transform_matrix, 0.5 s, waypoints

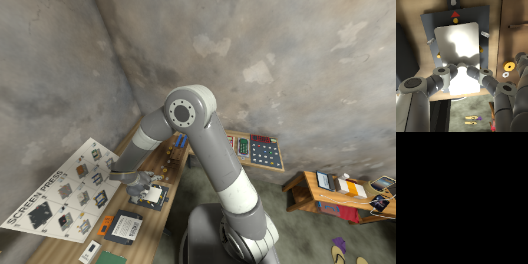R 279 427 76, 4 -1 -100, 90 -44 4, 14, tips 0 -20 175, 30 98 175, 0 18 177, -30 96 176. Base. Camera 19 153 831, 67 -3 -74, -5 -100 0
matrix: 0.436 0.899 0.043 0.279 0.900 -0.436 -0.014 0.427 0.007 0.045 -0.999 0.076; gripper: 0.014; thumb: 0.000 -0.020 0.175; index: 0.030 0.098 0.175; middle: 0.000 0.018 0.177; ring: -0.030 0.096 0.176
base: 0.000 0.000 0.000

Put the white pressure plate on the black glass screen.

matrix: 0.436 0.898 0.051 0.279 0.900 -0.436 -0.014 0.427 0.010 0.052 -0.999 0.061; gripper: 0.000; thumb: 0.000 -0.002 0.168; middle: 0.000 -0.009 0.165
